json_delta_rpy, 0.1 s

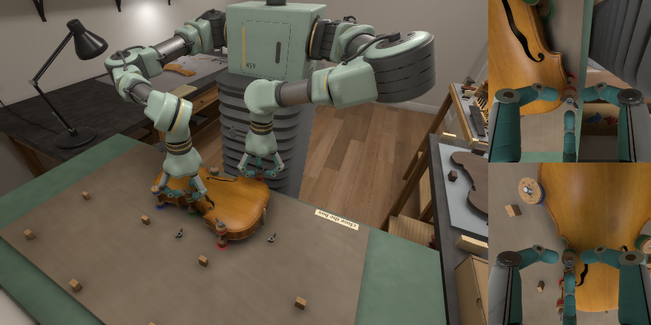R 512 -23 917, 0 0 -100, -74 67 0, 37, tips 0 -27 132, 23 13 132, -23 14 133. L 343 111 918, 0 0 -100, -86 -50 0, 38, tips 0 27 132, 23 -13 133, -23 -14 133. Base. Camera 850 332 1392, -69 -37 -62, -47 88 0

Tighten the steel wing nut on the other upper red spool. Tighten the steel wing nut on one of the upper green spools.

{"right": {"rotation": {"roll": 0.0, "pitch": 0.0, "yaw": 12.4}}, "left": {"rotation": {"roll": 0.5, "pitch": 0.1, "yaw": 11.9}}}
